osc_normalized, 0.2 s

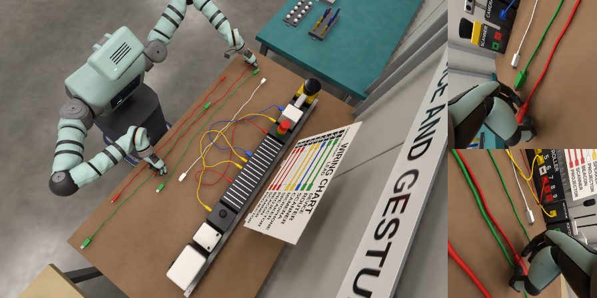R 518 -201 2, 6 -40 -91, 99 10 2, 10, tips 13 24 90, 14 55 92, 5 37 62. L 514 578 0, 2 41 -91, -100 0 -2, 9, tips 15 -24 90, 15 -55 92, 6 -36 62. Base. Camera 880 -295 1025, -17 33 -93, 81 58 6

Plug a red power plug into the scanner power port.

[0.000, 0.000, 0.000, 0.000, 0.000, 0.000, 0.87, 0.003, 0.028, 0.007, 0.005, -0.034, -0.001, 0.000, 0.000, 0.000, 0.002, 0.000, -0.001, 0.000, 0.000, 0.000, 0.89, -0.008, -0.030, 0.000, 0.000, 0.031, 0.000, 0.000, 0.000, 0.000, 0.000, 0.000, 0.000]
